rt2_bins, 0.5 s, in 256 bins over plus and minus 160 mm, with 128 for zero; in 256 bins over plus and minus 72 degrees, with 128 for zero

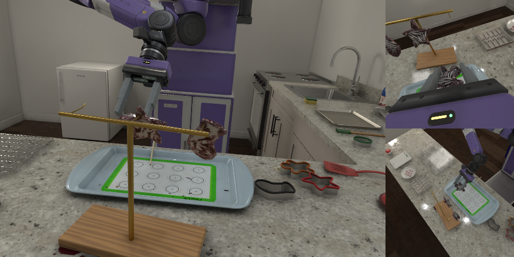R 823 -69 207, 67 -13 -73, -14 -99 5, 58. Camera 1455 113 398, -94 -6 -33, -8 99 6

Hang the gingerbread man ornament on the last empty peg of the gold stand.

0 175 116 155 96 108 184 138
